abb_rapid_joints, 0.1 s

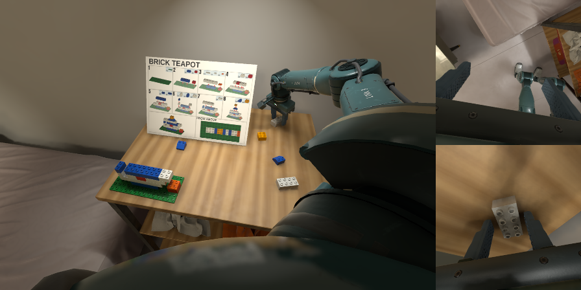R joints 76 65 -108 45 -88 60 -101, 435 -677 24, -2 -25 -97, 100 -7 0, 48. L joints 119 64 -108 96 104 -97 31, 452 363 297, 0 0 -100, 0 -100 0, 110. Torso joints 397. Base. Head -39 46. Camera 92 -51 545, 54 -44 -72, -63 -78 0
T_ROB_R: MoveAbsJ [76.2,64.8,-108.2,45.5,-87.7,60.4,-101.2], vmax, fine, tool0;
T_ROB_R: g_MoveTo 47.6;
T_ROB_L: MoveAbsJ [119.5,63.7,-108.1,95.8,103.5,-97.3,30.9], vmax, fine, tool0;
T_ROB_L: g_MoveTo 110.0;
Set_torso [396.7];
Set_base [0.0,0.0,0.0];
Set_head [-39.0,46.1];

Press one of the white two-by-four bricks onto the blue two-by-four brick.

T_ROB_R: MoveAbsJ [75.9,64.5,-108.2,45.1,-87.5,60.2,-101.3], vmax, fine, tool0;
Set_head [-38.8,46.1];
